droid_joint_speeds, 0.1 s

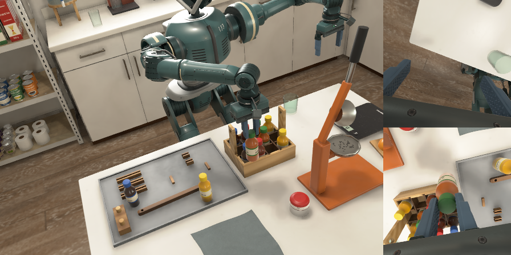R joints 111 20 -111 62 -66 88 46, 579 -154 999, -1 0 -100, -16 -99 0, 26. L joints 5 95 9 111 100 -101 23, 345 443 999, 0 0 -100, 0 -100 0, 110. Torso joints 335. Base. Camera 1293 -668 1720, -73 32 -61, 50 85 -15

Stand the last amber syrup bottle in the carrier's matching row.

[-0.10, -0.49, 0.09, -0.15, 0.02, -0.06, 0.35, 1.00, 0.01, -0.01, 0.00, 0.01, 0.00, -0.01, 0.01, 0.00, 0.000, 0.000, 0.000, 0.00]
